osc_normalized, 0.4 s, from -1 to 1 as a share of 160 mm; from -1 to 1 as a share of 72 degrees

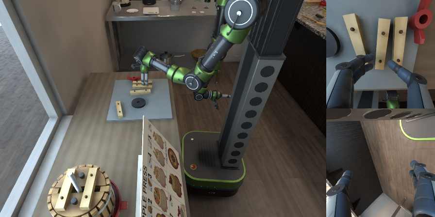R -73 -236 588, -75 -13 -64, 65 -7 -75, 126, tips 0 -75 146, 12 74 147, -12 74 147. L 504 -102 846, 0 1 -100, -1 -100 -1, 31, tips 0 25 145, 12 -23 146, -12 -24 146. Base. Camera 310 998 1604, 6 -74 -67, -100 -7 0

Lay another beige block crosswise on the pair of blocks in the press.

[0.000, 0.000, 0.000, 0.000, 0.000, 0.000, -1.00, 0.000, 0.000, 0.000, 0.000, 0.000, 0.000, 0.000, 0.000, 0.000, 0.000, 0.007, -0.003, 0.000, 0.000, 0.000, 0.51, 0.000, 0.000, 0.000, 0.000, 0.000, 0.000, 0.000, 0.000, 0.000, 0.000, 0.000, 0.000]
